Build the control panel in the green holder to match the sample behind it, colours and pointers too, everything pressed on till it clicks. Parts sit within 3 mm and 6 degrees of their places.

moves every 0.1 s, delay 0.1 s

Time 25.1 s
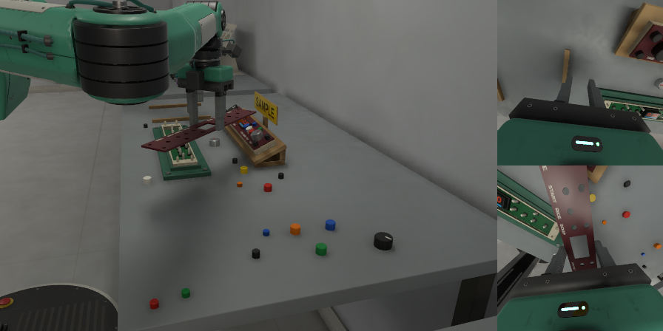C522 R478565465500600499589500454057e465516370 L459579581500600499529499404031e376525625

R474499549501481500500
R474499548500482500500e515498548
R474498549500481500500
R475498549500481500500
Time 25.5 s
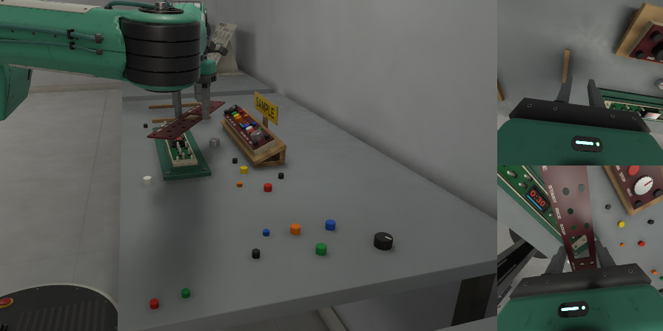C522 R467565485500600499598499480057e472517390 L459579581500600499529499404031e376525625

R475502547501482500500
R475508546501482500500
R478519538501482500500
R483533528501482500500
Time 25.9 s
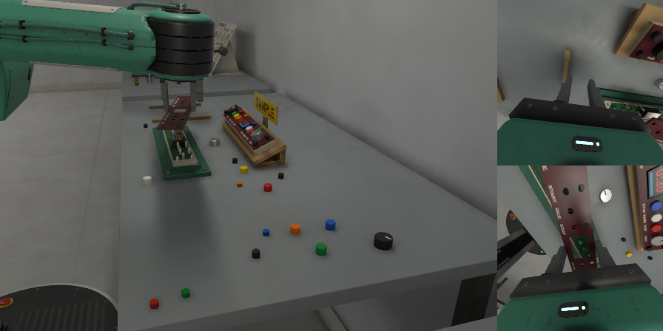C522 R456567506500600499600500507057e475517412 L459579581500600499529499404031e376525625

R491537516501485500500
R496531507500489500500
R498520501500493499500
R498508499
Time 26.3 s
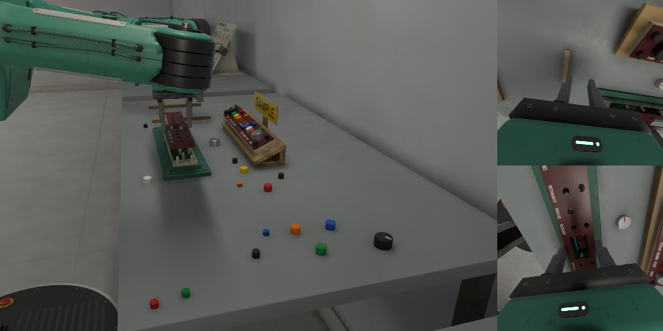C522 R453582512500600499596500527057e473525422 L459579581500600499529499404031e376525625

hold
hold
hold
R500502499501500501500
R500505498
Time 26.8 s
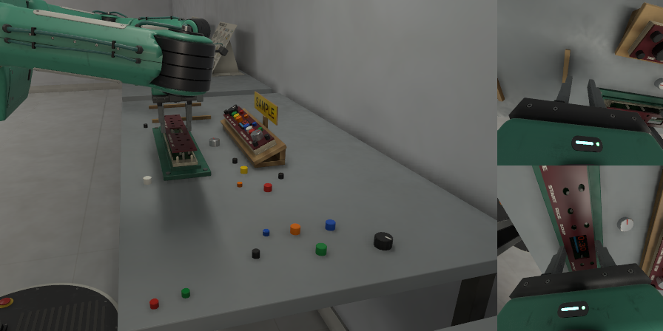C522 R453583512501600500596499528057e473526422 L459579581500600499529499404031e376525625

R500506498
R499505499
R499506499
R499507499
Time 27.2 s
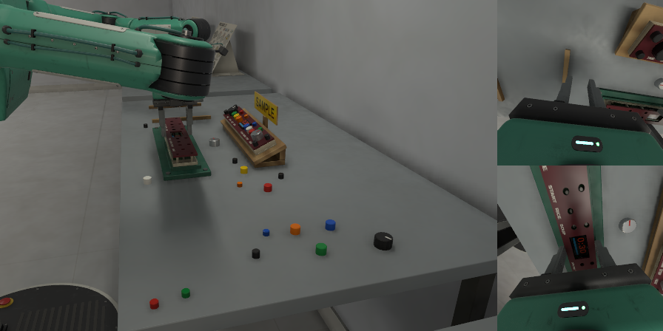C522 R453586512500600500596500528057e473527421 L459579581500600499529499404031e376525625

R499505499
hold
hold
hold
R500501499
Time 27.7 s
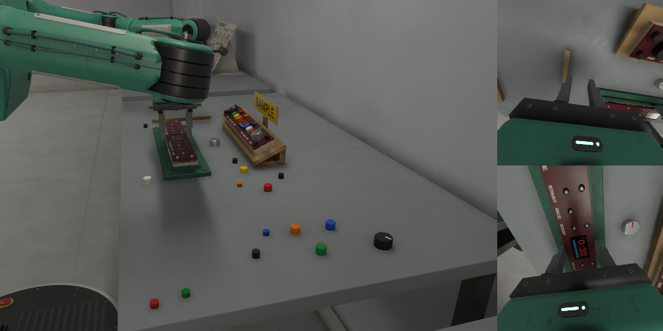C522 R453588512500600500596500528057e473529421 L459579581500600499529499404031e376525625

R500504499
R499504499
R499502499500500500514
R499500499500500500509
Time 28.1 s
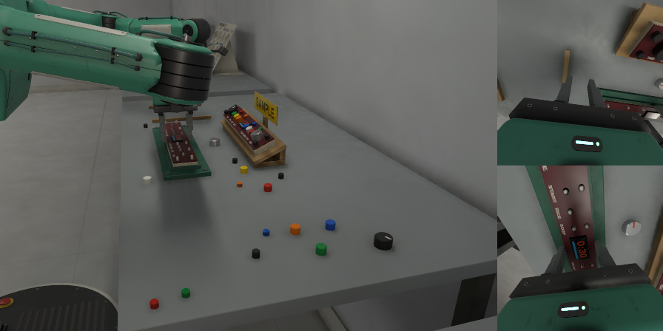C522 R453589512500600500596500528059e473529421 L459579581500600499529499404031e376525625

hold
hold
R499497499
R499485499
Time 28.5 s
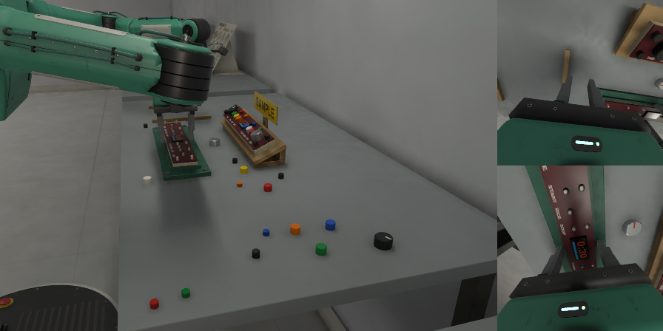C522 R453589512500600500596500528066e473529421 L459579581500600499529499404031e376525625

R500475497
R505480488
R509493476500500500465 L500499497
R514499462 L503499488
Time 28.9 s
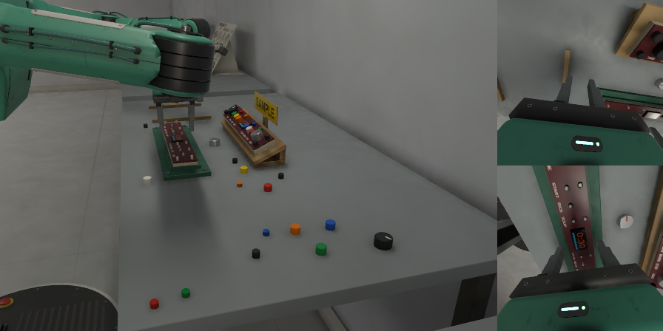C522 R454582509500600500596500528066e473526419 L459579582500600499529499404031e376525625

R518500453 L507500476e517500492
R520500449 L512500462
R520500449 L515501454
R520500448 L517502449
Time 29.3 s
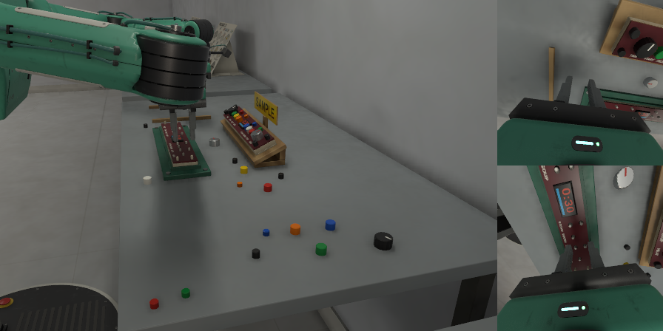C522 R462582490500600500596500528031e473524400 L463579570500600499529499404031e383525622

R520500449 L517502448
R520500448500500500500 L516502447e539504471
R520499449 L516502449
R519499449 L516501449
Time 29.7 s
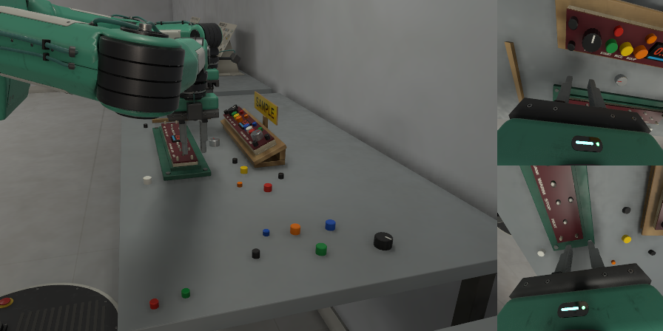C522 R471583468500600501596500528031e467523378 L471581548500600499529499404031e399528611

R519499449e478492457 L516502449
R520500449e477491460 L516502449
R520500450 L516502449
R520500449 L517502448
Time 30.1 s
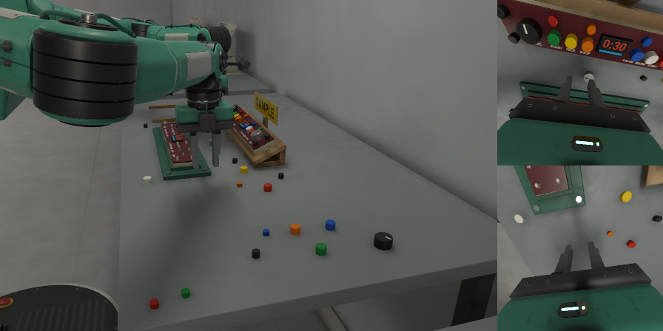C522 R480583447500600501596500528031e458520359 L478582526500600499529499404031e413530597

R520499449 L516502449
R520499449 L516502449e526500455
R519499451 L516503451e523498455
R520499450 L516507452
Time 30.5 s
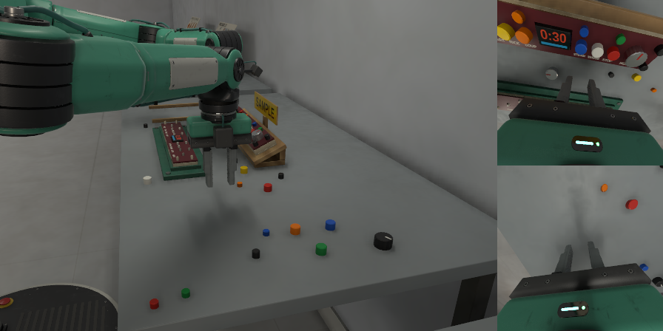C522 R490583425500600501596500529031e447518344 L486583504500600499529499404031e425531579

R520499450 L514511457
R519499450 L508516470
R519500451 L504517485
R518504453 L501512496
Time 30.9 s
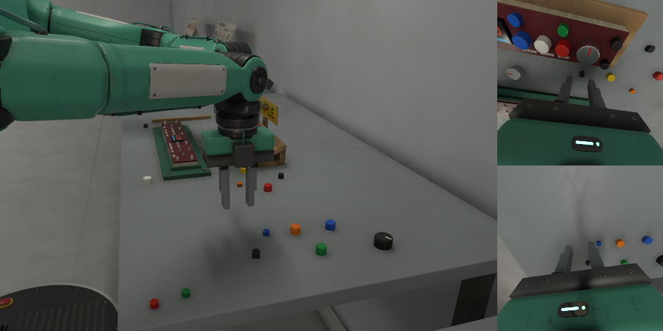C522 R499583403500600501596500528031e437516335 L492589488500600499529499404031e432533562

R516509457500500500500
R511514470
R506516484
R502510495e503500502
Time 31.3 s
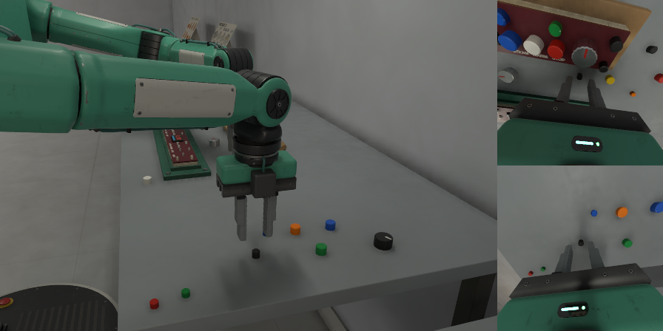C522 R505588387499600501596500528031e432516332 L492591488500600499529499404031e432535560

R500503499
hold
hold
hold
hold
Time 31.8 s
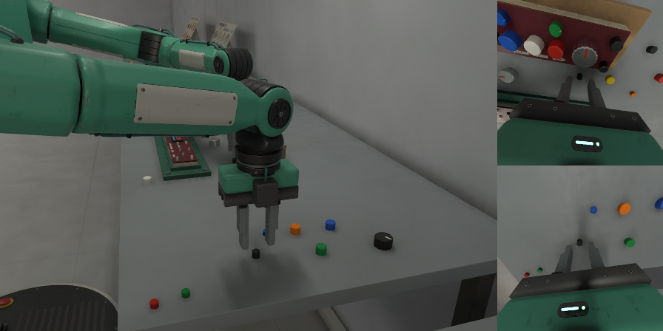C522 R506590387500600501596500528031e432516332 L492591488500600499529499404031e432535560

R499499502 L499499502
R499499503
L499499502
hold
hold
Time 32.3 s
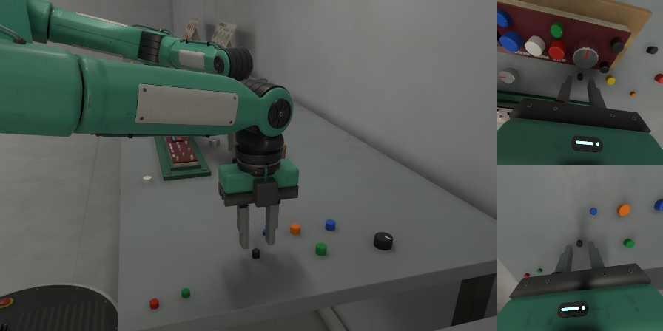C522 R506590387500600501596500528031e433516332 L492591488500600499529499404031e432535560

L499505501
L499511501500500500494
L499512500
L499509500500500500495
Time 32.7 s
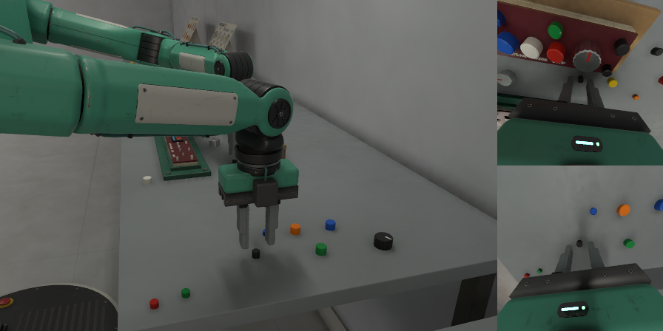C522 R506590387500600501596500528031e433516332 L492594488500600499529499404025e432536560

L499505500
L499502500
hold
hold
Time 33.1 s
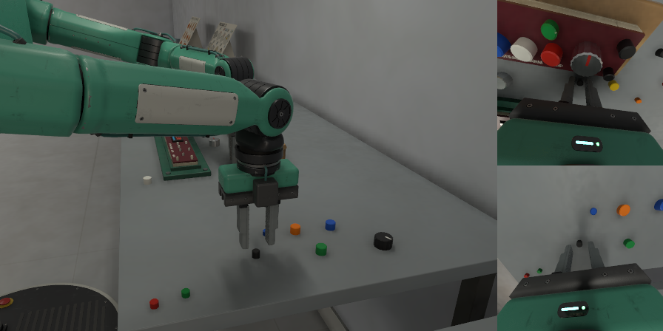C522 R506590387500600501596500528031e433516332 L492597488500600499529499404021e431538560

L499499501500500500479
hold
hold
hold
L498497501
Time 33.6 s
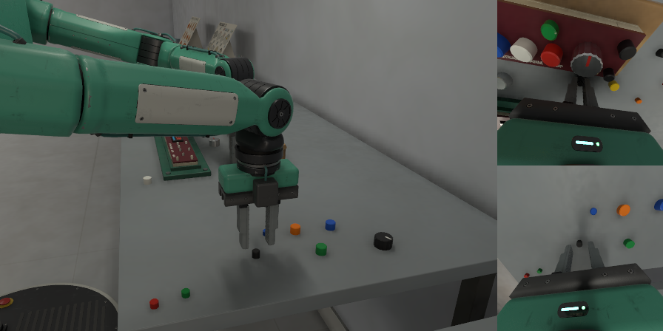C522 R506590387500600501596500528031e433516332 L492597488500600499529499404012e431538559

L498487501
L497476503e503486504
L491467510
L484465520
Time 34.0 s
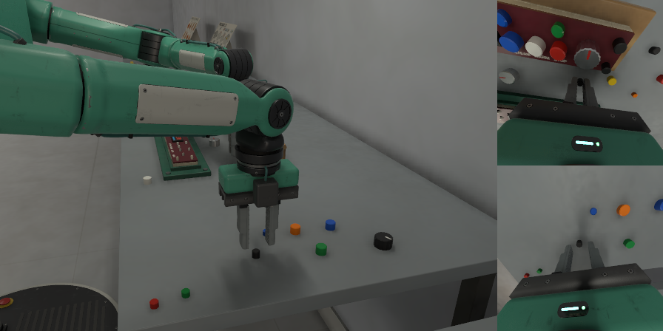C522 R506591387500600501596500528031e433516332 L491590489500600499529499404012e432535561

L476473531
L470485539
L468494543
L468498544e476501543
